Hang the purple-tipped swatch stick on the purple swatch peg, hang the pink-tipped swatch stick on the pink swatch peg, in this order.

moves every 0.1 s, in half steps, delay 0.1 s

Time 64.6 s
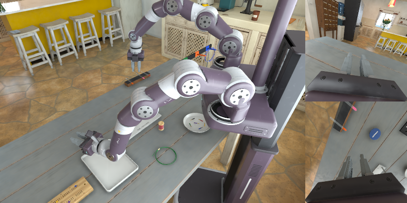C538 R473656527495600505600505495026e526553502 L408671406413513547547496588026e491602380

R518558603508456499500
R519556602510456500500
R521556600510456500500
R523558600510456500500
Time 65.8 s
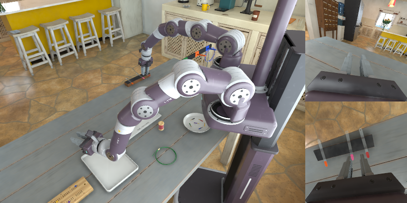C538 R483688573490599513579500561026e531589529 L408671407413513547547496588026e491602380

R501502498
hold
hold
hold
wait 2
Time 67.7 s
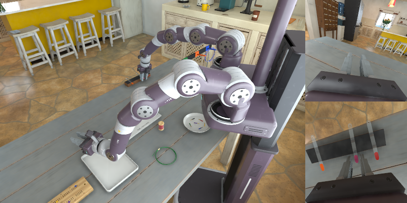C538 R480698569489598514579500562026e529598526 L408671407413513547547496588026e491602380

hold
R503498500501500498500
hold
hold
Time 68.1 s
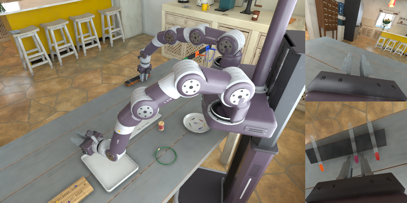C538 R480699569489598514579500562026e529599526 L408671406413513547547496588026e491602380

R501498498500500500481
hold
hold
hold
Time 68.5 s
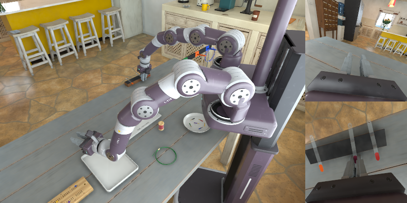C538 R480699569490598514579499562009e529600526 L408671406413513547547496588026e491602380

hold
R504498498500500500497
R504496498
R503488500
R501476498
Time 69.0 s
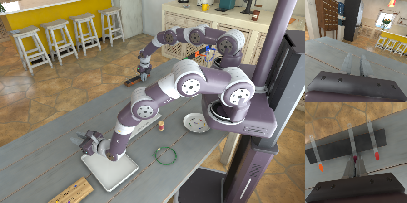C538 R480698569490599514579499562009e529599526 L408671406413513547547496588026e491602380

R500462497500500503500
R493452492502498504500
R469450475504498511500
R443452456506498518500
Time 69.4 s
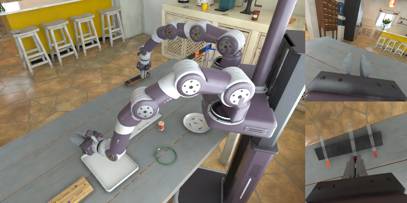C538 R479691568487598515578501562009e529592526 L408671407413513547547496588026e491602380

R426454442507496523500
R422456434509494527500
R422454431511492531500
R423452432510490533500
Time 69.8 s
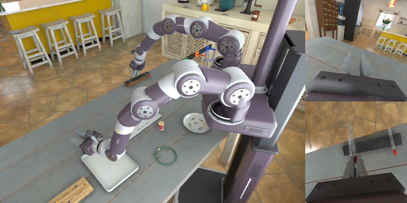C538 R463682556470593521575510565009e524582518 L408671406413513547547496588026e491602380

R428450433510488533500
R432452434512488533500
R435450431511488534500
R436448427511488534500
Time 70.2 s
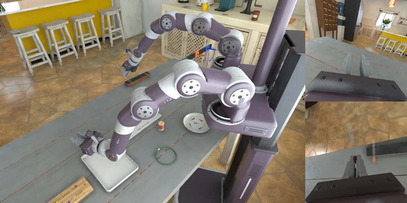C538 R448672543447581525566520572009e522574509 L408671406413513547547496588026e491602380

R435446421508490535500
R437446418506492535500
R441444420504496534500
R445446424504498531500
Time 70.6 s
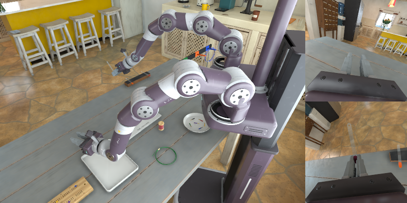C538 R434661527428564526555531578009e519571500 L408671406413513547547496588026e491602380

R451450433503498525500
R458458444501500521500
R472470461499500514500
R484480475501500508500
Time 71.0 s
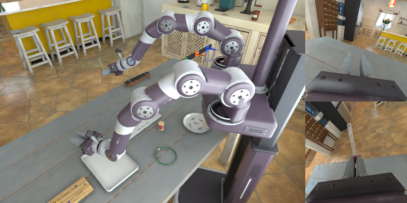C538 R424652514418551527549538578009e517571490 L408671406413513547547496588026e491602380

R494488488
R500496497500500503500
hold
hold
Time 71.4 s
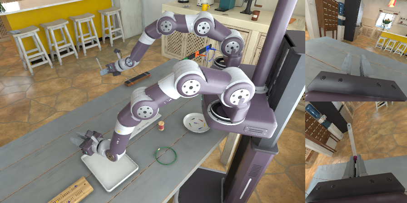C538 R422650511417548527548539579009e516571488 L408671406413513547547496588026e491602380

hold
hold
R503498502
hold
R503498502
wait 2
B497502500
B489509500
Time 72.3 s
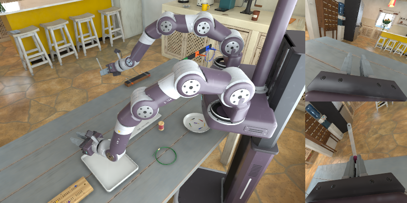C538 R422650512417548527548539579009e516571488 L408671406413513547547496588026e491602380

B478519500
B468529499
B460536499
B455539499
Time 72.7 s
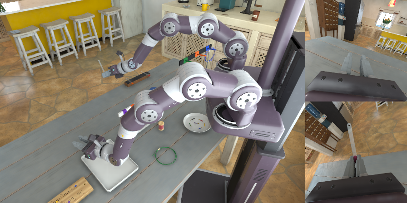C538 R427651504417548527548539578009e522570479 L413671399413513547547496588026e497602371

B455539500
B458536500
B465531500
B474522500
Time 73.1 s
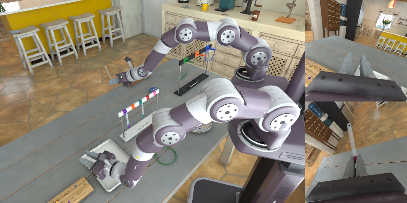C538 R441650482417548528548539579009e535571459 L427670377413512547547496588026e510602351

B486512500
hold
hold
hold
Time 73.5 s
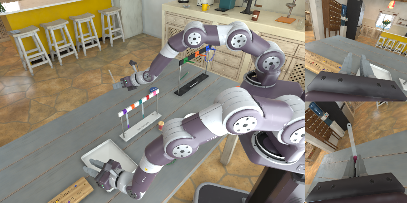C538 R446650474417548528548539578009e540571451 L432670369413512547547496588026e515603343

hold
hold
hold
hold
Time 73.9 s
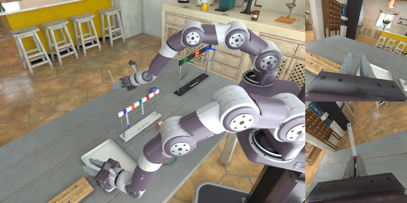C538 R446650475417548528548539578009e540571451 L432671369413513547547496588026e515602343

hold
R511494496
R524488486502502504500
R544480473505504507500
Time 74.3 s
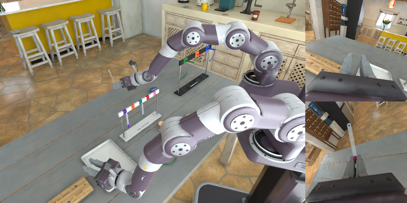C538 R447650475417548527548539578009e541570451 L431671370413513547547496588026e515602343

R561476461507506508500
R578474452510508510500
R590478444511510511500
R595486440514510511500
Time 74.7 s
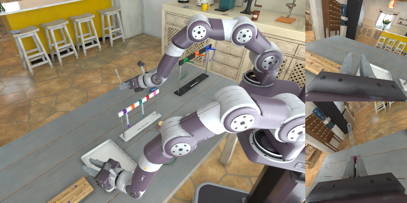C538 R458646467415542533549538578009e544562445 L432671369413513547547496588026e515602343

R597494439515512510500
R598504440518514509500
R598514443521516509500
R597532451525516507500
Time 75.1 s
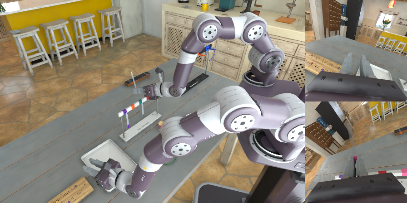C538 R478644454416532543553533578009e548560431 L432671369413513547547496588026e515602343

R594550462526514505500
R584572484526514503500
R573588507527514501500
R566594526526514500500
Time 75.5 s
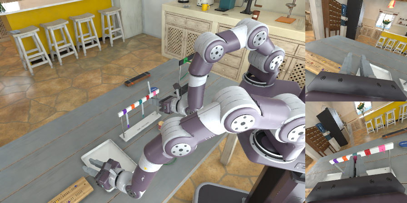C538 R497653446420520556560521578009e548573415 L432671369413513547547496588026e515602343

R563594537524514496500
R557582547521514493500
R549572554516512492500
R526546548509508495500
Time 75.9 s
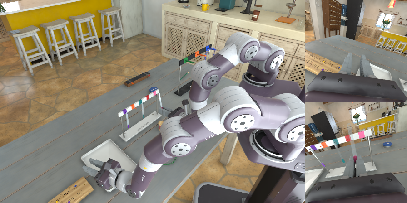C538 R509672453427511567568505573009e548598412 L431671369413513547547496588026e515602343

R506526538
R496510522500502497500
R493502512
R495498506
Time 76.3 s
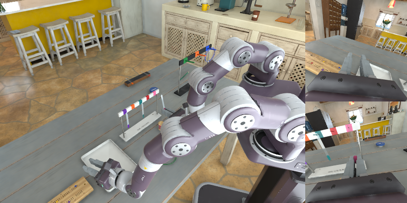C538 R512679461430510570571500571009e547606418 L431671370413513547547496588026e515602343

hold
hold
hold
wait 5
R494500501
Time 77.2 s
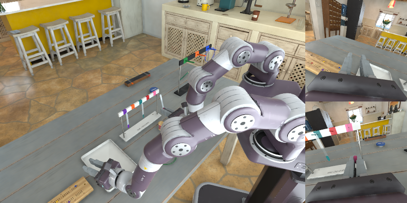C538 R511679461430511570571500571009e546605419 L432671369413513547547496588026e515602343

R490500500
R490500503
R496500505
R498500506
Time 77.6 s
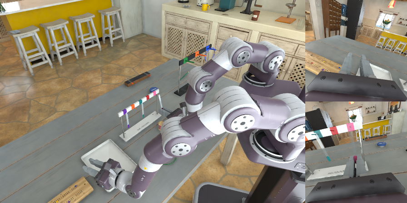C538 R509680462430511570571500571009e546605419 L431671369413513547547496588026e515602343

hold
R499498504
R498498506
R497500508
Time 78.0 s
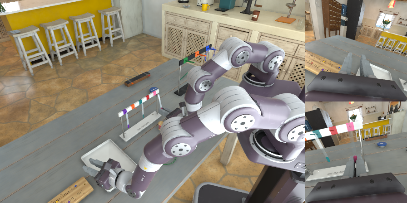C538 R508680462430511570571500571009e546605420 L432671369413513547547496588026e515602343

R497500508
R495500506
R494500508
R493500509
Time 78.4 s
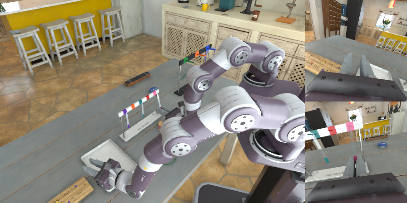C538 R507680464430511570571500571009e545606422 L431671369413513547547496588026e515602343

R495500509
R497500508
hold
hold
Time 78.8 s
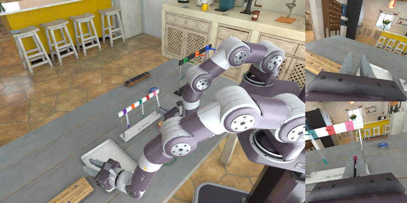C538 R505681465430511570571500571009e545606423 L431671369413513547547496588026e515602343

hold
R502498501502500501517
hold
hold
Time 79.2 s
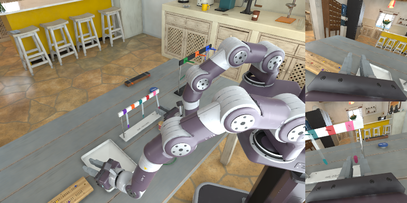C538 R505681465430510570571500571026e545606424 L432671369413513547547496588026e515602343

hold
R508500496
R517500488
R531494473
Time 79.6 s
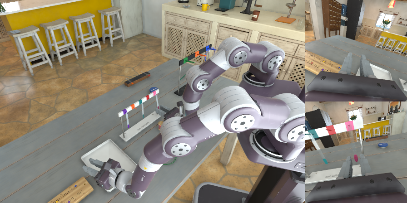C538 R506681464430510570571500571026e545606423 L431671369413513547547496588026e515602343

R546484457
R555478449
R555478449
R544480461
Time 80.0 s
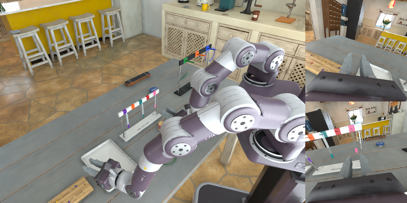C538 R515678455429510570570500571026e548604413 L432671369413513547547496588026e515602343

R531486473
R517492488
hold
R503498500498500499500
